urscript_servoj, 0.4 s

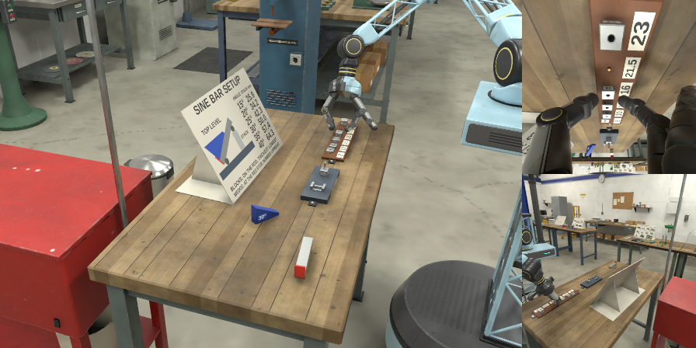R joints 60 65 64 118 -51 45 -156, 596 -6 50, -8 39 -92, -99 -14 3, 33, tips 0 -30 176, 30 121 161, 0 26 177, -30 121 160. Torso joints 578. Camera 106 1590 782, 39 -78 -49, -89 -46 1
servoj([1.0402, 1.1421, 1.1137, 2.0531, -0.8861, 0.7910, -2.7277])
rq_move(200)
set_thumb([0.000, -0.030, 0.176])
set_index([0.030, 0.121, 0.161])
set_middle([0.000, 0.026, 0.177])
set_ring([-0.030, 0.121, 0.160])
set_torso([0.578])

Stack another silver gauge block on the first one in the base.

servoj([1.0288, 1.1546, 1.0910, 2.0512, -0.9050, 0.7714, -2.7233])
rq_move(206)
set_thumb([0.000, -0.028, 0.175])
set_index([0.030, 0.124, 0.157])
set_middle([0.000, 0.027, 0.179])
set_ring([-0.030, 0.125, 0.156])
